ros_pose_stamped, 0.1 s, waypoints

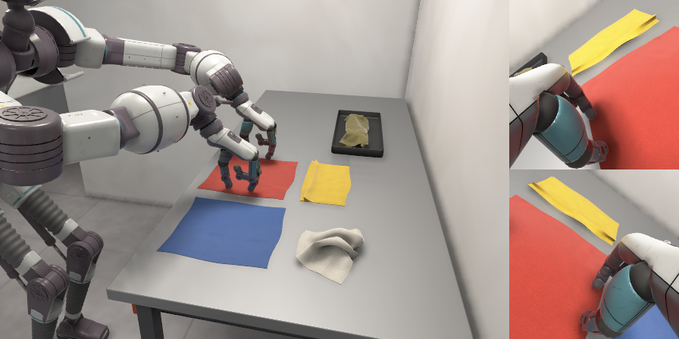R 750 1 886, -3 0 -100, 100 1 -3, 25, tips 21 26 153, 22 89 155, 9 55 92. L 751 219 886, -2 0 -100, -100 0 2, 24, tips 21 -27 153, 22 -89 155, 9 -54 93. Base. Camera 1038 -983 1435, -22 87 -44, 97 24 0
right_pose: {position: {x: 0.7497, y: 0.0006, z: 0.8858}, orientation: {x: -0.704, y: -0.710, z: 0.009, w: 0.011}}
right_gripper: {position: 0.0251}
right_thumb: {thumb_x: 0.0212, thumb_y: 0.0265, thumb_z: 0.1531}
right_index: {index_x: 0.0219, index_y: 0.0893, index_z: 0.1551}
right_middle: {middle_x: 0.0089, middle_y: 0.0546, middle_z: 0.0923}
left_pose: {position: {x: 0.7511, y: 0.2195, z: 0.8862}, orientation: {x: 0.706, y: -0.708, z: -0.007, w: 0.007}}
left_gripper: {position: 0.0244}
left_thumb: {thumb_x: 0.0213, thumb_y: -0.0269, thumb_z: 0.1530}
left_index: {index_x: 0.0222, index_y: -0.0894, index_z: 0.1550}
left_middle: {middle_x: 0.0088, middle_y: -0.0542, middle_z: 0.0926}
base: {forward: 0.0000, left: 0.0000, turn_left: 0.000}

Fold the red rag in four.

right_pose: {position: {x: 0.7498, y: 0.0007, z: 0.8816}, orientation: {x: -0.704, y: -0.710, z: 0.009, w: 0.010}}
right_gripper: {position: 0.0243}
right_thumb: {thumb_x: 0.0212, thumb_y: 0.0272, thumb_z: 0.1531}
right_index: {index_x: 0.0218, index_y: 0.0890, index_z: 0.1550}
right_middle: {middle_x: 0.0089, middle_y: 0.0547, middle_z: 0.0916}
left_pose: {position: {x: 0.7511, y: 0.2197, z: 0.8814}, orientation: {x: 0.706, y: -0.708, z: -0.007, w: 0.007}}
left_gripper: {position: 0.0243}
left_thumb: {thumb_x: 0.0214, thumb_y: -0.0265, thumb_z: 0.1530}
left_index: {index_x: 0.0222, index_y: -0.0891, index_z: 0.1550}
left_middle: {middle_x: 0.0080, middle_y: -0.0547, middle_z: 0.0934}
base: {forward: -0.0003, left: 0.0001, turn_left: 0.000}
